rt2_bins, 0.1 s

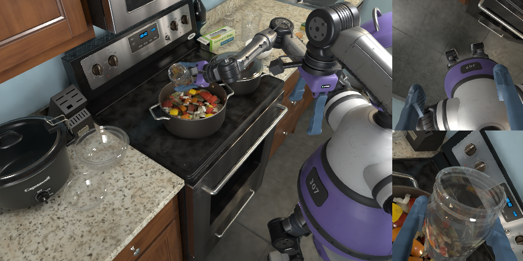R 553 -463 216, 79 -48 -38, -21 -80 57, 83. L 307 38 447, 0 0 -100, 0 -100 0, 100. Camera 614 541 922, -8 -71 -70, -99 13 -1

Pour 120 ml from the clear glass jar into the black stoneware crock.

0 122 116 127 117 133 129 102 128 128 128 128 128 128 0
